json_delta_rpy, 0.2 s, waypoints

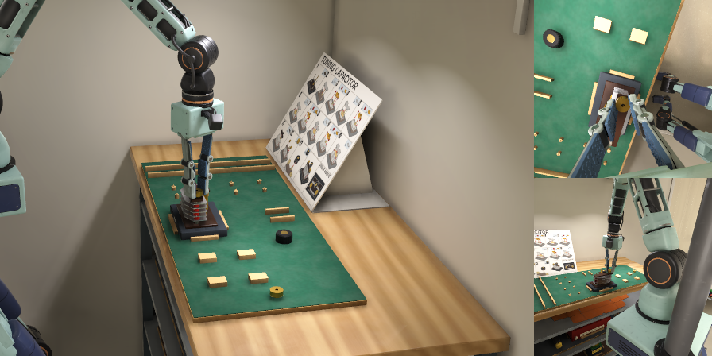R 432 -201 122, -1 0 -100, -95 -31 1, 22. Base. Camera -244 -1776 851, 44 81 -38, 89 -46 3

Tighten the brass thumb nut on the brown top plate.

{"arm": {"position": {"x": 0.8, "y": -0.3, "z": 0.1}, "rotation": {"roll": -0.5, "pitch": 0.0, "yaw": -27.2}, "grip": 0.12}, "base": {"forward": 0.1, "left": 0.0, "turn_left": 0.0}}
